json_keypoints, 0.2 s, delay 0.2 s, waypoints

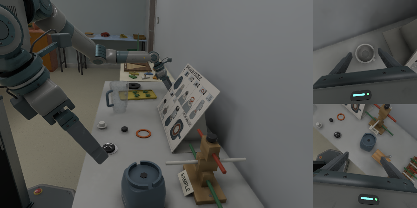R 513 -249 283, 29 37 -88, 78 -63 0, 128. L 645 698 65, 54 4 -84, 9 -100 1, 103. Base. Camera 709 -596 550, -12 90 -42, 99 15 6
{"right": {"points": [477.7, -293.0, 389.1, 455.0, -202.6, 283.3, 570.3, -295.3, 282.9]}, "left": {"points": [580.5, 692.7, 166.0, 651.1, 636.8, 65.6, 639.7, 759.3, 64.8]}, "base": [0.0, 0.0, 0.000]}

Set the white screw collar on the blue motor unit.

{"right": {"points": [477.9, -292.9, 389.0, 455.2, -202.5, 283.3, 570.5, -295.2, 282.7]}, "left": {"points": [590.7, 692.6, 141.8, 662.2, 637.8, 41.4, 650.6, 760.3, 41.7]}}
